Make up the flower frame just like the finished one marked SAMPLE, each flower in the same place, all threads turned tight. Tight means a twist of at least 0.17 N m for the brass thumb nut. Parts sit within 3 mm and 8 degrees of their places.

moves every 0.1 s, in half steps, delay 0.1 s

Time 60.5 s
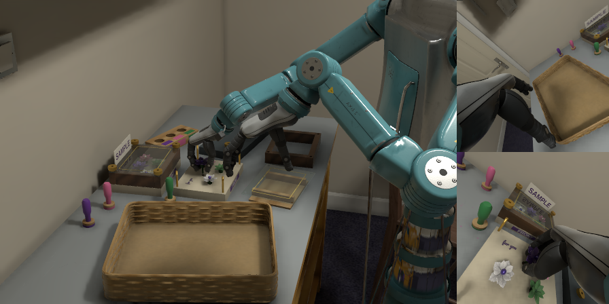C525 R479680612500600500415500552017t515529624i524560625m506563625e557617644 L512624499500600500600500507096t515512623i521394624m504394625e581609454

R502514499t501500500
Ri500503500m500501500
hold
hold
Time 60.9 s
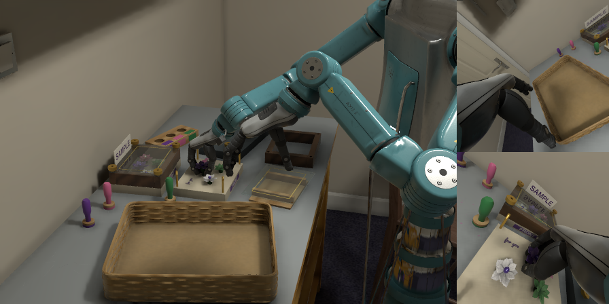C525 R479682612499600500414500552018t515528624i524560625m506563625e557618643 L512623499500600500600500507096t515512623i521394624m504394625e581609454

Rt500502500
Rt500504499i499499500m500499499
Rt500499500i500503501m500503500
Rt500491501i500510501m500510501
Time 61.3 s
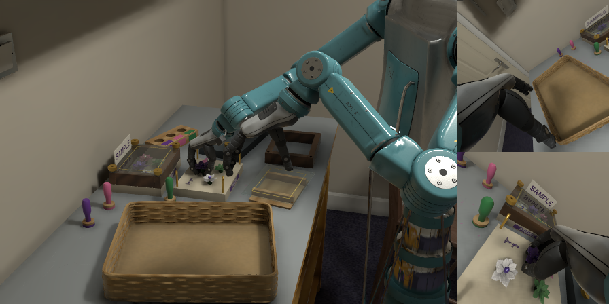C525 R479682612499600500414500552018t515530624i524563625m506563625e557618643 L512623499500600500600500507096t515512623i521394624m504394625e581609454

Rt500486501i500515501m500514501
Rt500487500i500512500m500512500
Rt500491500
hold
